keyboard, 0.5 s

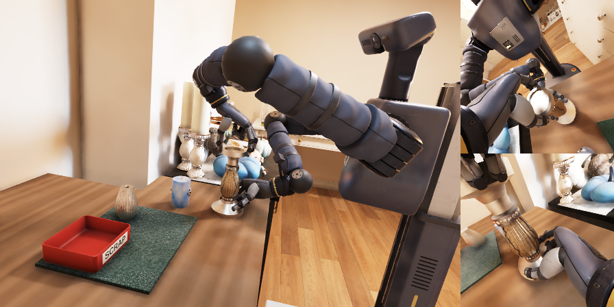R 41 369 798, -73 56 -38, -46 0 89, 41, tips 18 9 125, 17 85 126, 6 44 65, -10 42 59, -22 41 53. L 34 201 794, 0 100 0, -100 0 6, 65, tips 15 -7 125, 24 -87 125, 6 -88 125, -10 -43 56, -22 -41 51. Camera 397, 3 26 97, 99 -11 0

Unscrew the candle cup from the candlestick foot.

R> x15 L> d1 q57 x15
